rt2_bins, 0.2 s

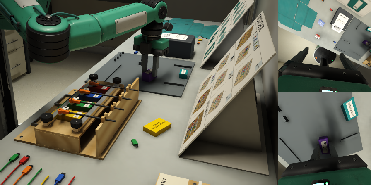R 577 -294 33, 0 0 -100, 85 -53 0, 29. L 563 111 318, 0 0 -100, 0 -100 0, 110. Base. Camera 525 -1298 431, 2 90 -43, 100 0 3

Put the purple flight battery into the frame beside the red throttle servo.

0 124 125 143 128 128 130 255 128 128 128 128 128 128 0 128 128 128
